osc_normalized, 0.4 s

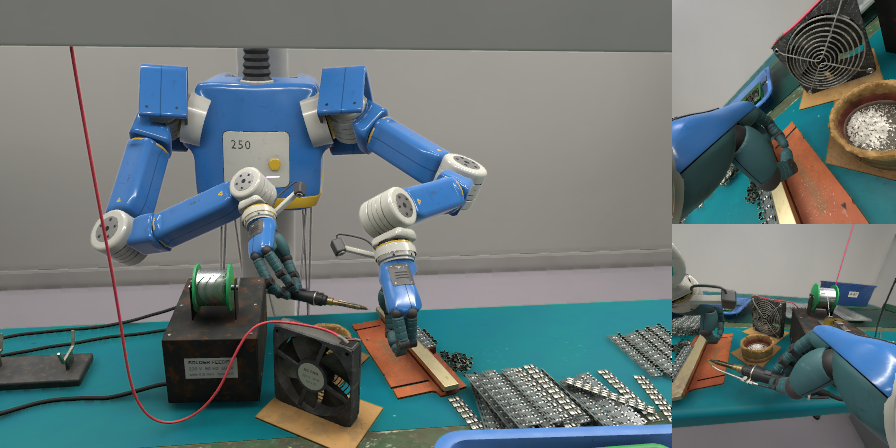R 547 102 63, 33 54 -77, 93 -35 15, 9, tips 16 33 124, 22 54 125, 4 61 125. L 698 267 27, 12 3 -99, -98 -17 -13, 0, tips 18 -36 106, 19 -53 108, 7 -44 65. Base. Camera 1410 141 503, -94 4 -35, 4 100 2

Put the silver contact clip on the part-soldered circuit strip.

[0.000, 0.000, 0.000, 0.000, 0.000, 0.000, 1.00, 0.000, 0.000, 0.000, 0.000, 0.000, 0.000, 0.000, 0.000, 0.000, -0.354, 0.195, 0.001, -0.002, -0.001, 0.295, 0.99, 0.000, 0.000, 0.000, 0.000, 0.000, 0.000, 0.000, 0.000, 0.000, 0.000, 0.000, 0.000]
